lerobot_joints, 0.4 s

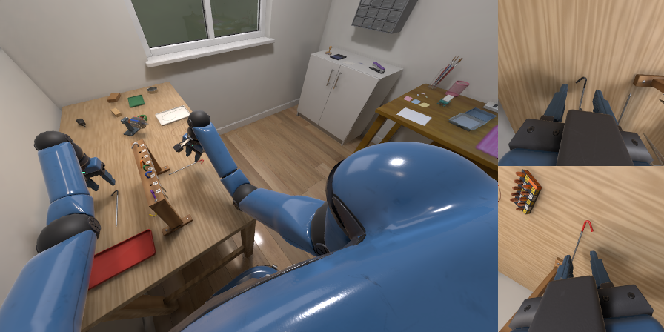R joints -5 40 88 13 -109 70, 675 -113 863, 29 24 -93, -80 -48 -37, 35. L joints 3 62 44 0 -106 -10, 734 248 853, 1 0 -100, -13 -99 0, 50. Torso joints 496. Base. Head -33 50. Camera 95 -42 1418, 54 -35 -77, -54 -84 0
{"right_j1.pos": -5.3, "right_j2.pos": 39.7, "right_j3.pos": 88.2, "right_j4.pos": 13.1, "right_j5.pos": -109.0, "right_j6.pos": 70.1, "right_grip.pos": 37, "left_j1.pos": 2.9, "left_j2.pos": 62.3, "left_j3.pos": 43.7, "left_j4.pos": 0.1, "left_j5.pos": -105.7, "left_j6.pos": -10.4, "left_grip.pos": 53, "t1.pos": 495.9, "forward.pos": 0.0, "left.pos": 0.0, "turn_left.pos": 0.0, "pan.pos": -33.0, "tilt.pos": 49.9}

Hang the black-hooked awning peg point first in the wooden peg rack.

{"right_j1.pos": -5.5, "right_j2.pos": 41.1, "right_j3.pos": 85.6, "right_j4.pos": 9.7, "right_j5.pos": -108.7, "right_j6.pos": 76.3, "right_grip.pos": 53, "left_j1.pos": 2.9, "left_j2.pos": 61.9, "left_j3.pos": 44.6, "left_j4.pos": 0.1, "left_j5.pos": -106.2, "left_j6.pos": -10.4, "left_grip.pos": 53, "t1.pos": 496.0, "forward.pos": 0.0, "left.pos": 0.0, "turn_left.pos": 0.0, "pan.pos": -32.9, "tilt.pos": 49.9}
